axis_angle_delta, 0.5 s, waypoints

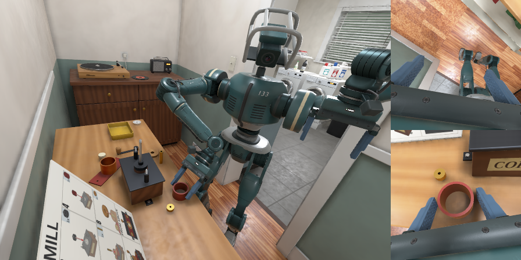R 520 -35 27, 74 -13 -66, -17 -99 1, 72. L 357 312 316, 0 0 -100, 0 -100 0, 110. Base. Camera 912 220 529, -76 -45 -47, -56 82 13

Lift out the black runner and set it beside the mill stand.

right position: 2.5 -5.8 15.1; rotation: 0.31 0.62 -0.72 0.7; gripper: 6.1
left position: 0.0 0.0 0.0
base: 0.0 0.0 0.0
